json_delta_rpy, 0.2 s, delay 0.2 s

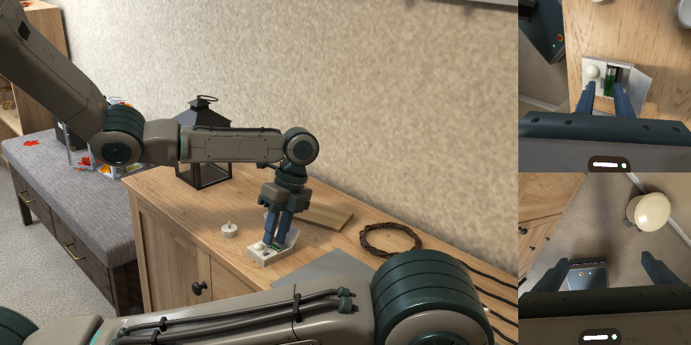R 725 -239 1020, 0 0 -100, 0 -100 0, 110. L 576 426 842, -23 -23 -95, 67 67 -32, 27. Camera 642 -521 1472, -9 89 -45, 99 10 -1

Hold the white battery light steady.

{"right": {"position": {"x": 0.0, "y": -0.1, "z": 0.0}}, "left": {"rotation": {"roll": -4.8, "pitch": -6.8, "yaw": -20.4}}}
